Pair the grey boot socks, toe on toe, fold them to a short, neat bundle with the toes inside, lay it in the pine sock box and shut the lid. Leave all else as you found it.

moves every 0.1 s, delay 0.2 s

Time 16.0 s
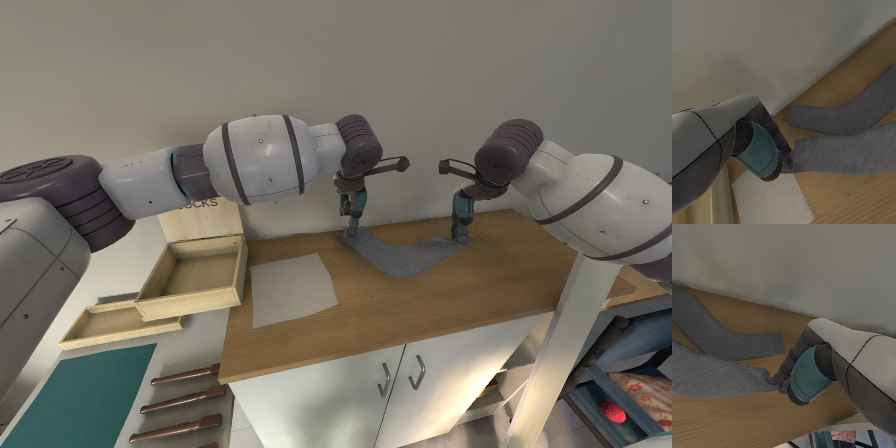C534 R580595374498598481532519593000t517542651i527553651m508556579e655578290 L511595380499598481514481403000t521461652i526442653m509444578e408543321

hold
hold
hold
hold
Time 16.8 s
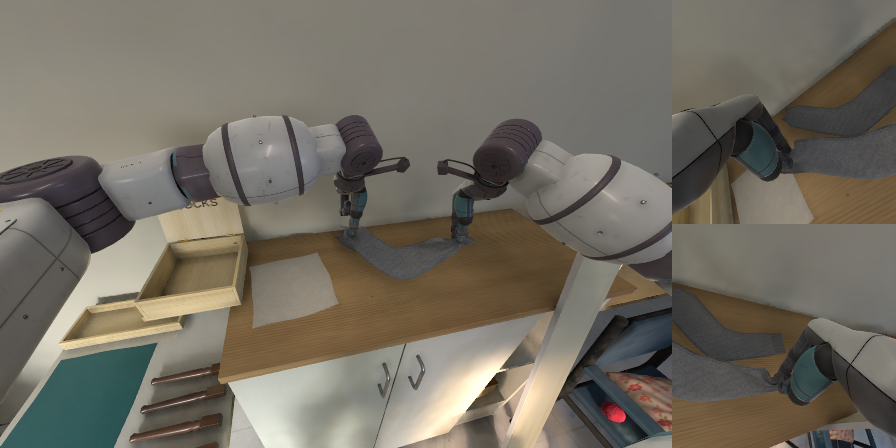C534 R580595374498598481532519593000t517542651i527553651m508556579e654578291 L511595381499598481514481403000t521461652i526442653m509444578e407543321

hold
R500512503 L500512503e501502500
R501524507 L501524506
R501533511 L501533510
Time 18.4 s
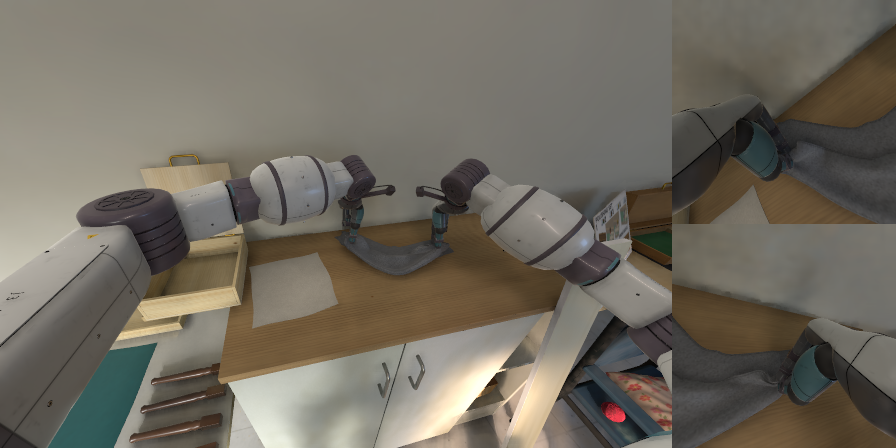C534 R582625406498598480532520593000t517542651i527553651m508556579e641594301 L513625412498598480514480403000t521461652i526442653m509444578e426559325

hold
R500499500
hold
hold
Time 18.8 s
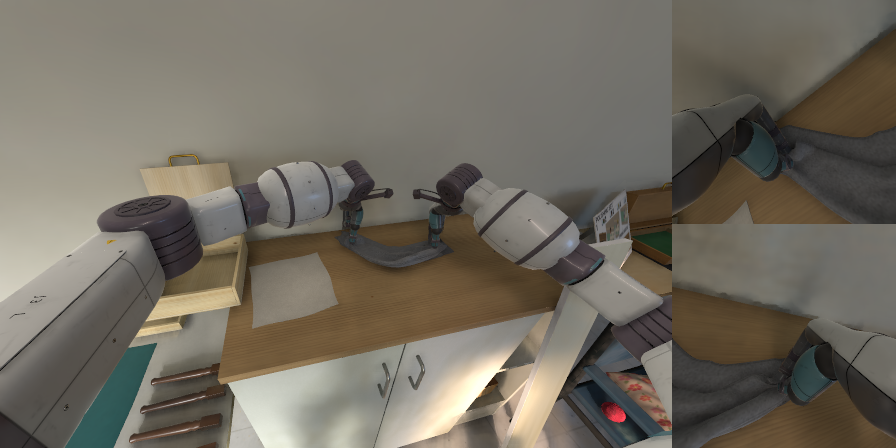C534 R583628408499598480532519593000t517542651i527553651m508556579e639595302 L514628414498598481514481403000t521461652i526442653m509444578e427560326

hold
R500501501
hold
hold
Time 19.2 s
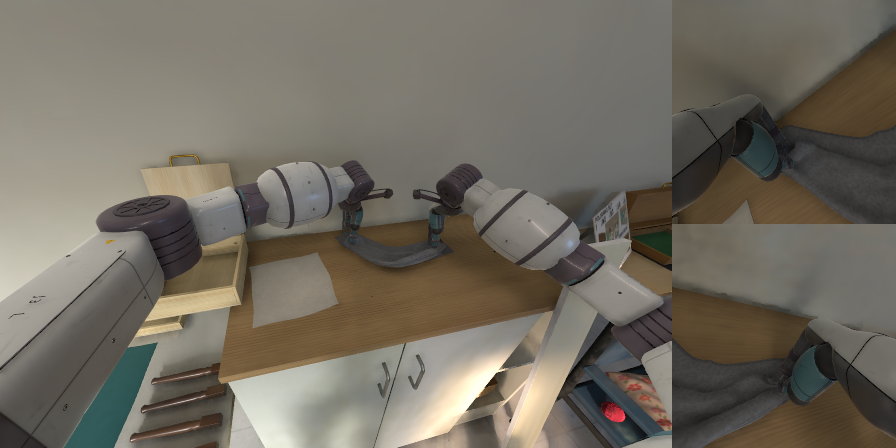C534 R583628408499598480532519593000t517542651i527553651m508556579e640595302 L513628414498598481514481403000t521461652i526442653m509444578e427560326

hold
Rt508529489i505477486m500500501 Lt505466487i506529484m500501501
Rt506513496i500499498m500499506 Lt503483495i502507495m500501506
Rt505495501i497521503m500498510 Lt501502500i498482501m500501510
Rt505487502i496531503m500500508 Lt500510501i496474502m500499509
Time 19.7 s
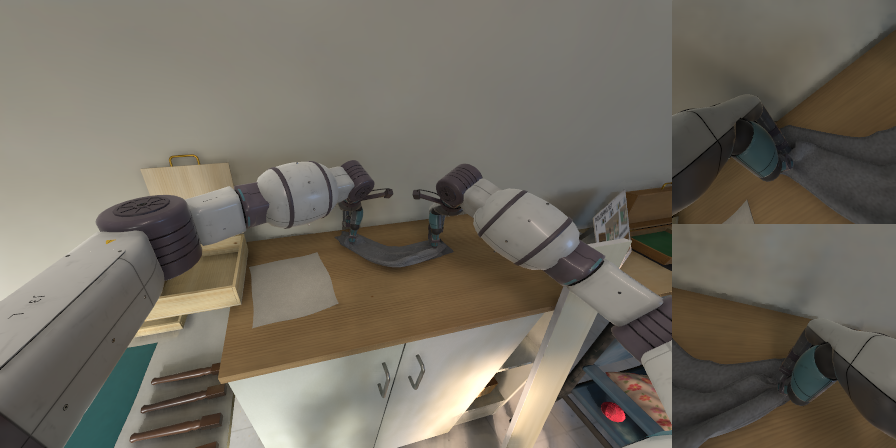C534 R583628408499598480532519593000t516542651i527555652m508555581e639595302 L513628414498598481514481403000t521461652i526441653m509445580e427560326

Rt506485503i496532502m500501508 Lt500514502i495473501m500500508
Rt502490502i498517501m500499504 Li497484500m500500503
Rt500497500i499504500m500499504 Lt500503500i499496500m500500502
Li500501500m500500502
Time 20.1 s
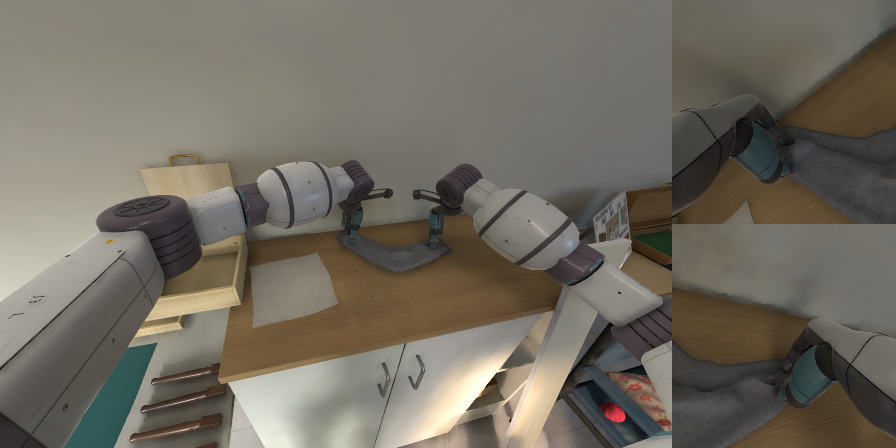C534 R583628408499598480532519593022t522529653i522588654m509555591e639595302 L513628414498598481514481403022t521471654i522412655m509445591e427560326

R501494501503500500500t499498500i499501500 L500492501503500500500t500501500i500501500e496492500
R501482502507500500500t500494500i500505500 L500477503507500499500t500505500i499496500
R498471503511499500500t500491500i499508500 L496461500511501499500t500508500i499492500m500501501
R492468502512495499500t500491500i499508500e509489495 L488456492513502499500t500510500i499490500
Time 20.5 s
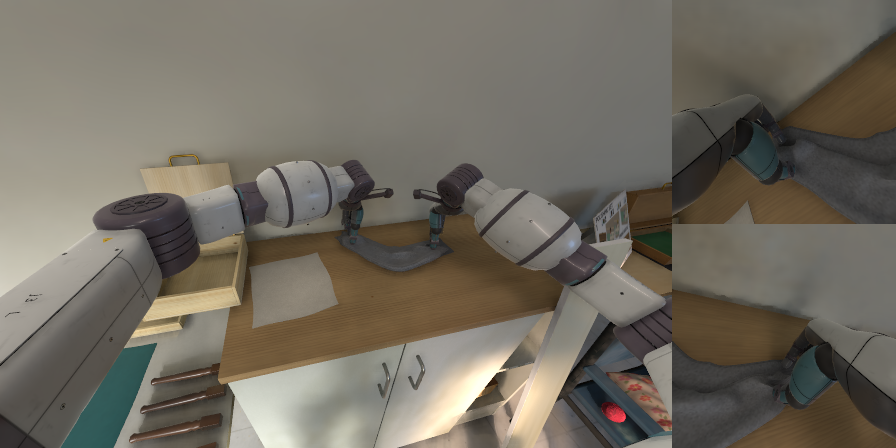C534 R583625409499599485532515594024t521527653i522589655m509554593e641594300 L513624415499599485514486402023t521472653i522412655m509445593e425557325

R486474501510491499500 L477460482511503499500t501511500i500489500
R480482500507487500500 L468470473506503499500t500512500i500489500e450484484
R476492500503484500500t500499500 L463480467502504499500t500512500i500489500e449488481
R476496500501482500500 L462485465499504500500t500512500i500489500e449490479
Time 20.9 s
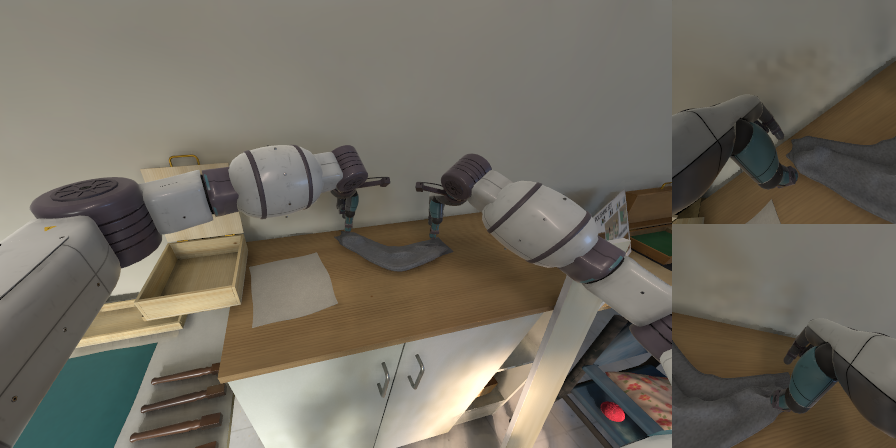C534 R576614411500600500518500598036t521519653i521597655m509554593e643591300 L503607408500600502509502400045t521487653i521396655m509446593e409550321

R475498500500482501500 L462485465499505500500t500511500i500489500e452491477
R475500498500482501500 L462485464498505500500t500511500i500489500e453492474
R475498498500482501500 L462484463498504500500t500511500i500489500e455492471
R475499498500482500500 L462485462498504500500e457492469
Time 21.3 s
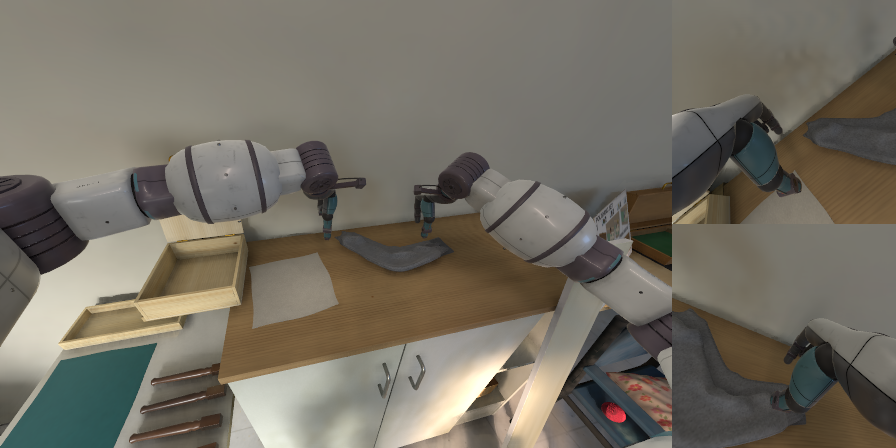C534 R567613410500600500495500600037t521518653i521597655m509554593e642591301 L490601394500600502503502400065t521500654i521384655m509446593e387546310

R474500498500482500500 L461486463499505500500e457493467
R475500499500482501500 L461486464499505500500e458493465
R475500499500483501500 L461486464498504500500e461494463
R475499499500483501500 L462485464498504501500e463493461
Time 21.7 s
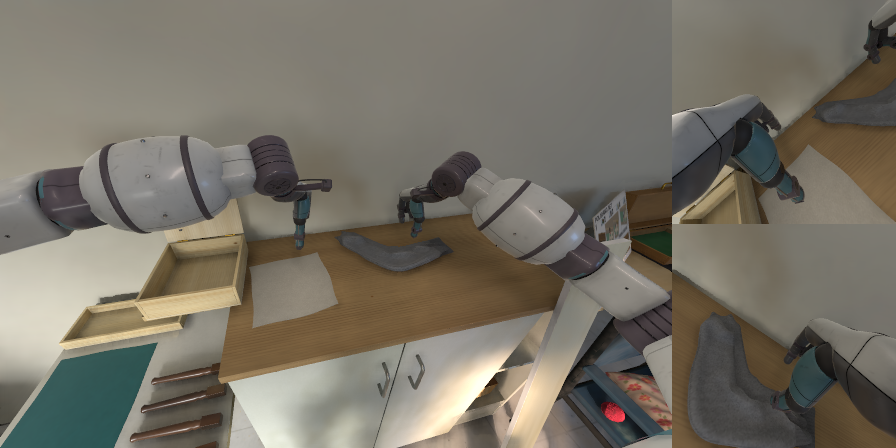C534 R557613409500600500468500595037t521518653i521597655m509554593e639592304 L474595378500600502497502400076t521507653i521376655m509446593e369543297

R474499498500482500500 L465487467499504500500e467494462
R475500498500482500500 L471490472499504500500
R475500499500482500500 L479493481
R475499500500482500500 L490496492
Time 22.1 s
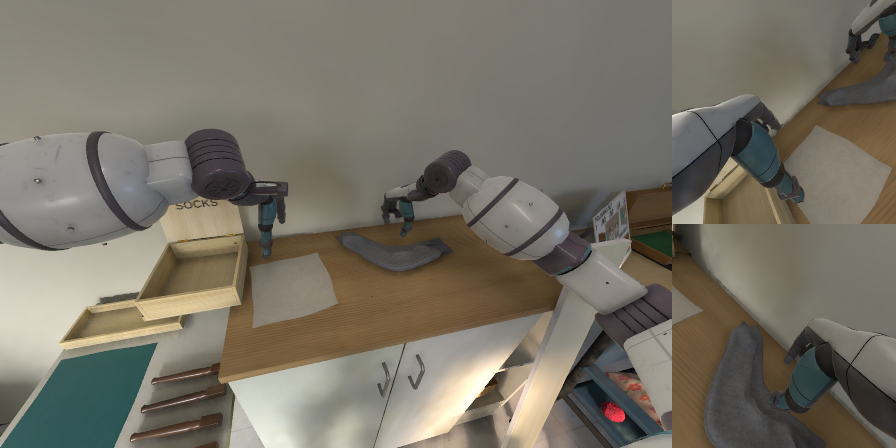C534 R546613409500600500445500584037t521518653i521597655m509554593e635594309 L460589365500600502491502400076t521507653i521376655m509446593e355541281

R475500500499482501500
R476500499499483501500
R478499499500484500500
R481499499500486500500
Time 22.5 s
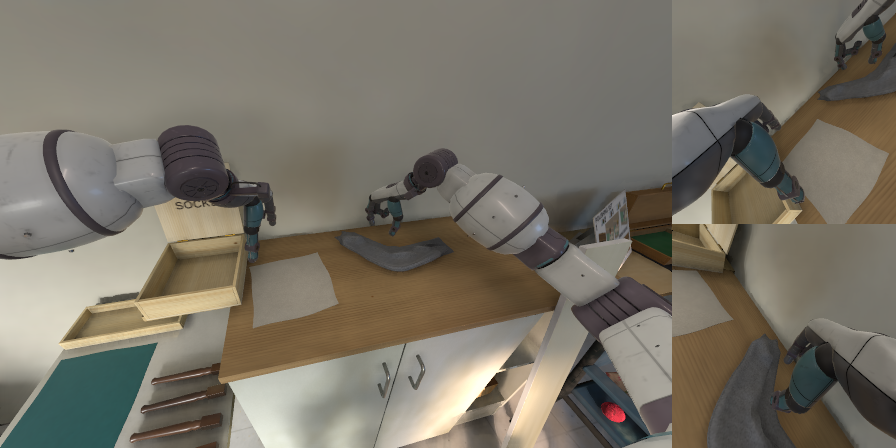C534 R535612408500600500425500567037t521518653i521597655m509554593e628595314 L457588362500600501491501400076t521507653i521376655m509446593e353541278

R486499499500491500500
R494500499500496500500
hold
R501501500
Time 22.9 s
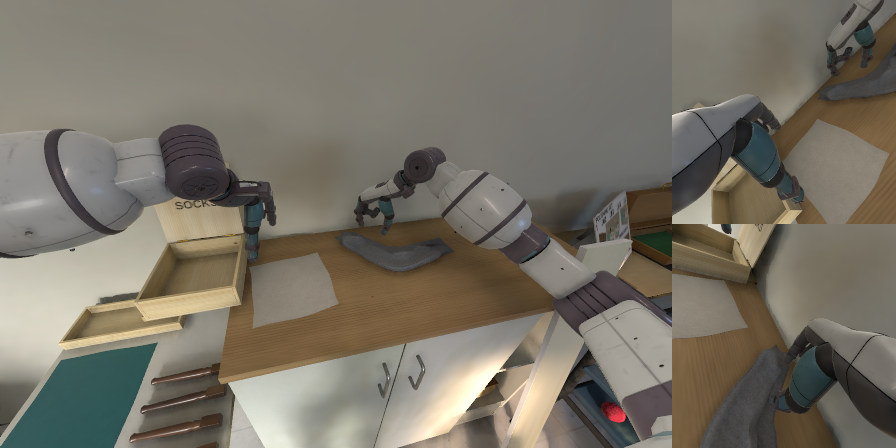C534 R529612408500600500417500555037t521518653i521597655m509554593e624595317 L457588362500600501491501400076t521507653i521376655m509446593e353541278

hold
hold
hold
R499499499
hold
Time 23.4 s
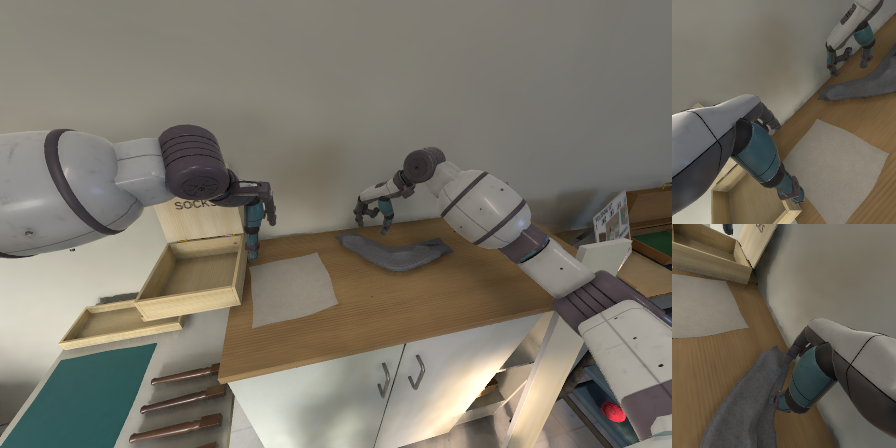C534 R529612408500600500417500555037t521518653i521597655m509554593e624596317 L457588362500600501491501400076t521507653i521376655m509446593e353541278

R500500500
hold
hold
R497511498
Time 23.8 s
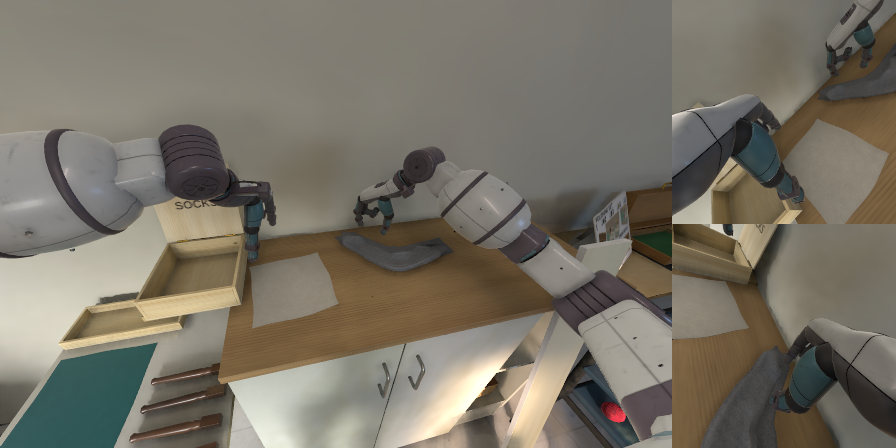C534 R529612407500600500417500555037t521518653i521597655m509554593e623596317 L457588362500600501491501400076t521507653i521376655m509446593e353541278

R494522496500501501500
R492531495
R493531495501501501500
R495527497
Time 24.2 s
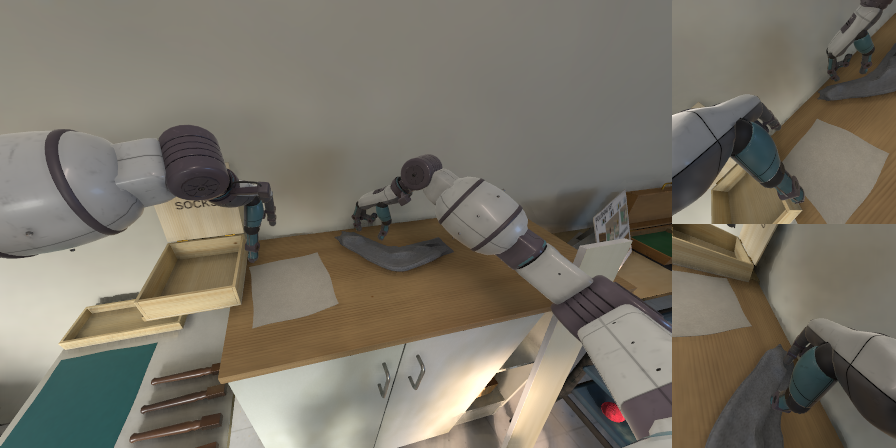C534 R527620406499600500417499556037t521518653i521597655m509554593e624599315 L457588362500600501491501400076t521507653i521376655m509446593e353541278

R498521498
R500516500
R500515500
R500509500
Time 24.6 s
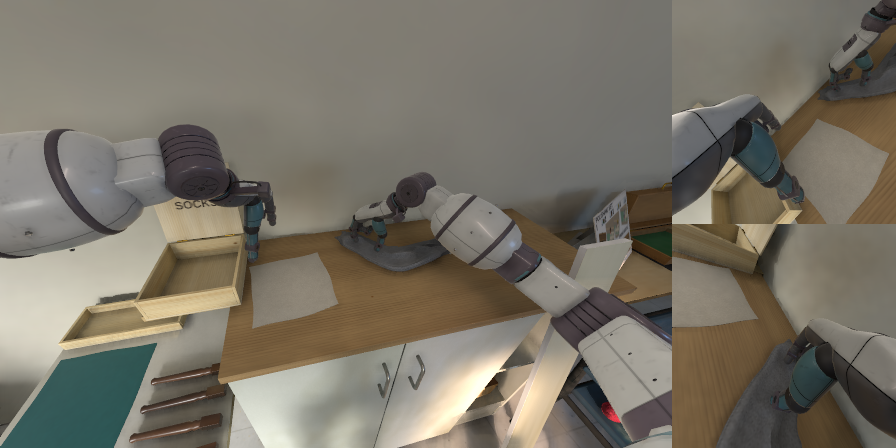C534 R526630405499600501418498557037t521518653i521597655m509554593e624603312 L457588362500600501491501400076t521507653i521376655m509446593e353541278

hold
Rt500504500i500496500
Rt501505500i501495500
Ri501495500
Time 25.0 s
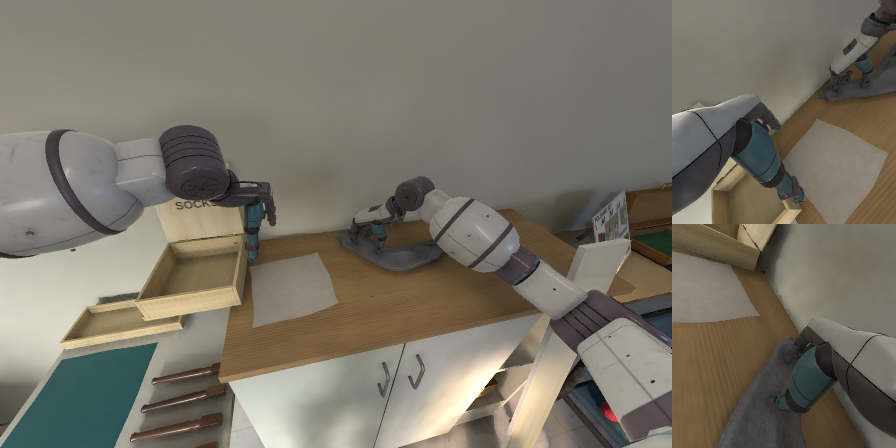C534 R526631406499600501418499557037t520518653i521597655m509554593e623604313 L457588363500600501491501400076t521507653i521376655m509446593e353541278

Ri501495500
Rt501505500i501495500
Ri501495500
Rt501500500i500495500
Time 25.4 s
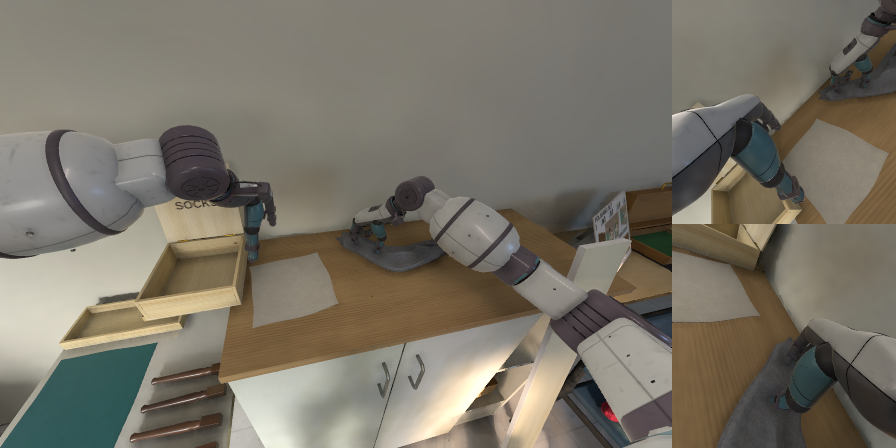C534 R526630405499600501418499557032t521520653i522591655m509554593e623603313 L457588362500600501491501400076t521507653i521376655m509446593e353541278

Ri500495500
Ri500495500
Ri501494500
Ri501494500
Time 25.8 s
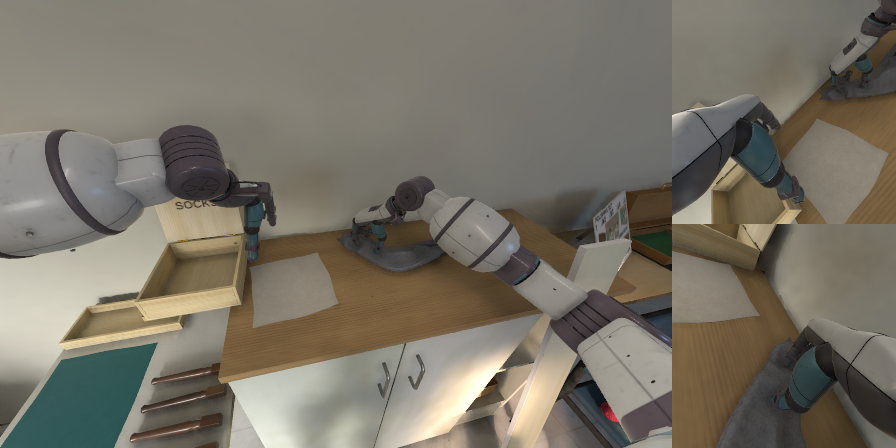C534 R526630405499600501418499557031t521519653i522588655m509554593e623603313 L457588362500600501491501400076t521507653i521376655m509446593e353541278

Ri501494500
Ri501494500
Ri501494500
Ri501494500
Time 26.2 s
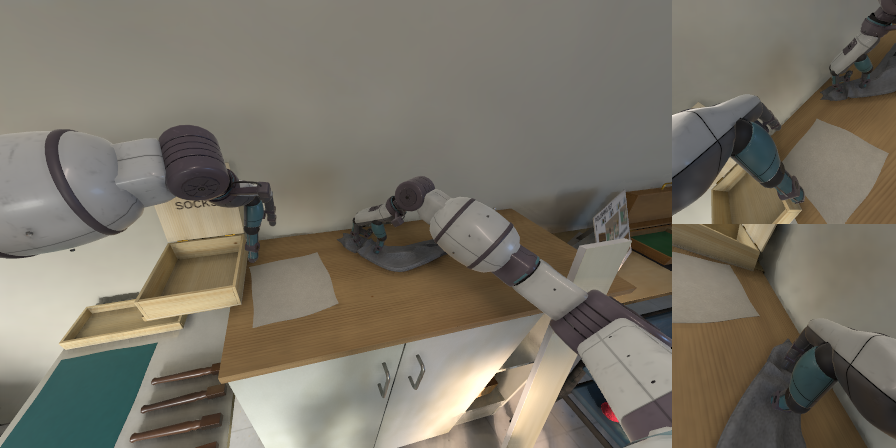C534 R526630405499600501418498557029t521519653i523582655m509554593e623604313 L457588362500600501491501400076t521507653i521376655m509446593e353541278

Ri501493499
Ri500493499
Ri500494500
Ri500496500
